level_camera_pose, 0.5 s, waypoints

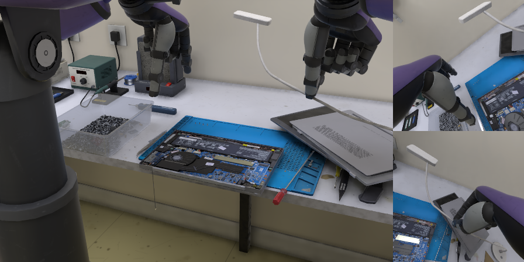R 262 366 961, -17 98 9, 60 3 80, 0, tips 27 73 216, 29 90 219, 11 77 117, -17 72 104, -38 71 94. L -80 399 1168, 0 100 1, -42 1 -91, 120, tips 26 19 216, 27 -179 219, 11 -76 130, -17 -70 116, -38 -68 104. Camera 577, -1 44 90, 100 3 0
R566591490483598509560503580000t500500500i500500500m500500500r500500500l500500500 L480600542500600501458501409120t500500500i500500500m500500500r500500500l500500500

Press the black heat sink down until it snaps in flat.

R561605493496600502560501580000t500502499i500497498m500500499r500501499l501500500 L480600542500600500458500409120t501500500i500497499l501500500
